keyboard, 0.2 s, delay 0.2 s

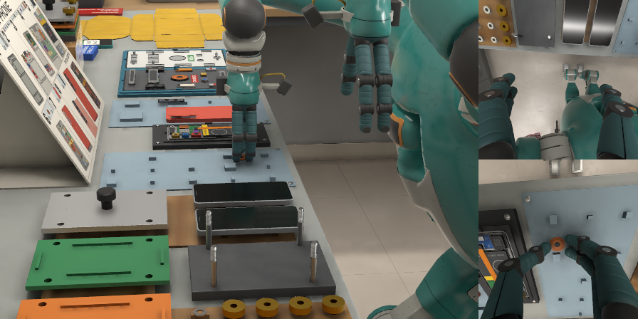R 10 516 1307, -1 100 0, 9 0 -100, 20, tips 0 -19 145, 12 18 147, -12 18 147. L 163 326 1000, 0 100 0, -11 0 99, 126, tips 0 75 145, 12 -74 147, -12 -74 147. Base. Camera 526, 0 38 93, 100 -1 0

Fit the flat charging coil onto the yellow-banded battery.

R> x11 thumb 0 2 0 index 0 -2 0 middle 0 -2 0
